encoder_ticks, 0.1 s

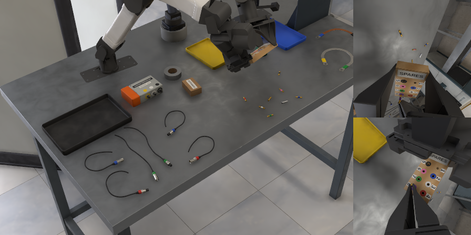R joints 30 36 68 62 56 58, 387 35 128, -11 59 -80, 44 75 49, 4. L joints 41 -4 119 31 111 -50, 384 142 117, 62 -7 -78, 78 12 61, 60. Camera 1424 -741 1012, -66 34 -67, 49 87 -5
2389,2453,2819,2758,2682,2713,4,2512,2008,3400,2405,3308,1481,60

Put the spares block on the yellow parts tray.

2387,2460,2809,2761,2682,2711,0,2512,2008,3400,2405,3309,1481,55
